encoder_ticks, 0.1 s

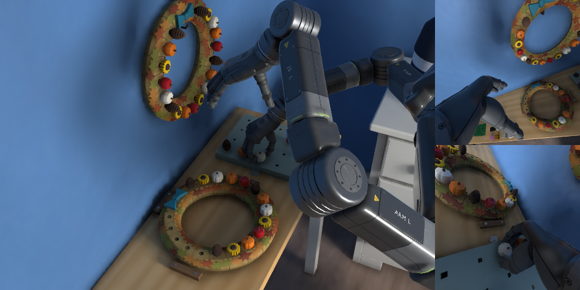R joints 70 71 -70 105 77 -49 4, 512 -312 49, 0 0 -100, 86 51 0, 34, tips 15 22 124, 24 71 125, 6 70 125, -10 41 66, -21 39 59. L joints 137 9 -79 71 88 -102 62, 500 -13 481, 0 0 -100, -100 0 0, 96, tips 15 12 123, 21 -106 124, 4 -106 125, -13 -107 122, -28 -104 102. Torso joints 194. Base. Camera 315 853 1139, 21 -72 -66, -97 -23 -5
2840,2852,1256,3247,2923,1492,2094,34,15,22,124,24,71,125,6,70,125,-10,41,66,-21,39,59,3610,2152,1152,2854,3049,892,2751,96,15,12,123,21,-106,124,4,-106,125,-13,-107,122,-28,-104,102,194,0,0,2048

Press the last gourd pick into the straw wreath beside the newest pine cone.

2840,2852,1256,3247,2922,1492,2094,27,15,25,124,24,67,125,6,65,125,-10,40,65,-21,39,60,3610,2152,1152,2854,3049,892,2751,96,15,12,123,21,-106,124,4,-106,125,-13,-107,122,-28,-104,102,194,0,0,2048
